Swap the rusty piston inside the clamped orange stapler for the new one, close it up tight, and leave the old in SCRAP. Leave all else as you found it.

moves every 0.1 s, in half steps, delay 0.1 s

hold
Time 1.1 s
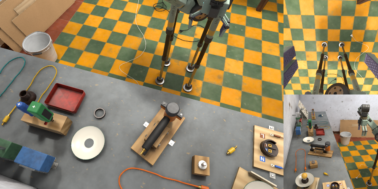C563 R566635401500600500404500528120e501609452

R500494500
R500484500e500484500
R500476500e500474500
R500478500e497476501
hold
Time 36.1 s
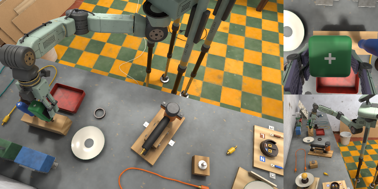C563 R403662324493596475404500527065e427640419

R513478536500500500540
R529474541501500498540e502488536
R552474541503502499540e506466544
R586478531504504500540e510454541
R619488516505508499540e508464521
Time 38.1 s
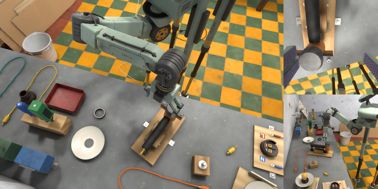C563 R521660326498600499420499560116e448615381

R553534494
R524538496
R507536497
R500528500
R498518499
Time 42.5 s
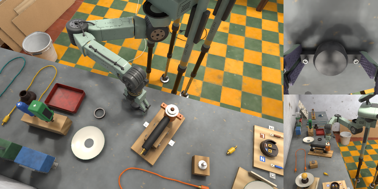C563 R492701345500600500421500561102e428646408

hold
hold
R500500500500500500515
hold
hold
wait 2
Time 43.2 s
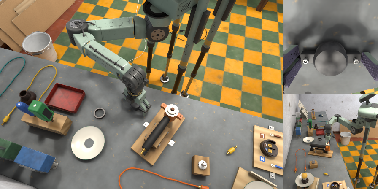C563 R492701345500600500421500561114e428646408

hold
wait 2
R500492500e502488501
R500484500
R500476500
R500466500500500500460
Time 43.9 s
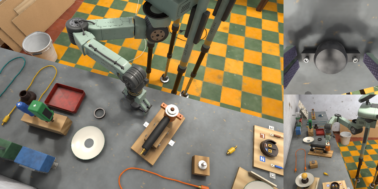C563 R492700345500600500421500561117e428644409

R503448499500500500460
R507430497500500500460
R513414494500500500460
R523408488500500500460e517444473
R537410481500500500460e527438456
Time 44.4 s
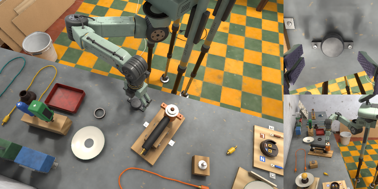C563 R494684344500600500421500561096e430637407

R552420473e532442444
R565436467e542448432
R578448461e548452424
R585464456e555458421
R586474454
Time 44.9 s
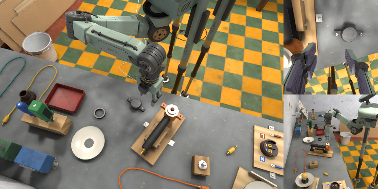C563 R508664337500600500421500561056e439622391

R583482457
R575490461
R556508473
R534522483
R514530492
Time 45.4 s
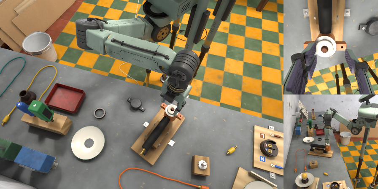C563 R529660326500600500421499561056e454615373

R504532498
R500526500
R500518500e496502502
hold
hold
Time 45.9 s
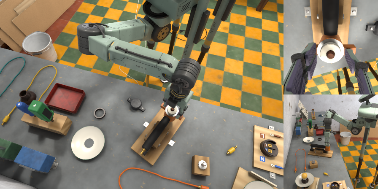C563 R531668325500600500421500561056e454617371

hold
R498500499500500500460
R498500499500500500460
R500500500500500500460
R500500500500500500460
R500500500500500500460
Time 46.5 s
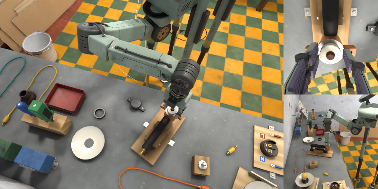C563 R530668325500600500421500561043e454618372

R500500500500500500490
R500500500500500500490
R500500500500500500490
hold
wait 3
R500488500
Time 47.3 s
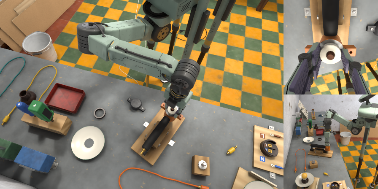C563 R530668325500600500421500561039e454618372

R500474500
R502460501
R503452499
R512460488
R528476477
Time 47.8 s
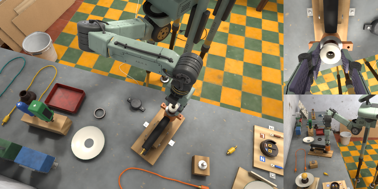C563 R531660325500600500421500561039e455615372

R549502457
R568522438500500500500e562526428
R577542432e568542422
R573560437e566540435
R559578449e551538451
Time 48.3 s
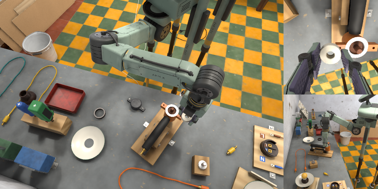C563 R544661312500600501421499561039e469618358

R546594460498500499500e535542462
R531606472e518550471
R517602484e504550482
R509588494e497542489
R502564497
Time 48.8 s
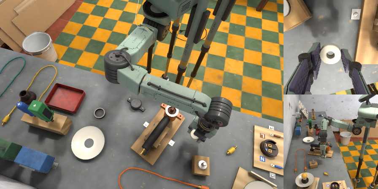C563 R555686303500600501421499561039e478630348

R500542500
R499526502
R500514500
R500510500
hold
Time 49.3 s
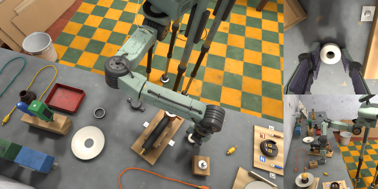C563 R556697302500600500421500561039e477635347

hold
hold
R500500500500500500516
hold
hold
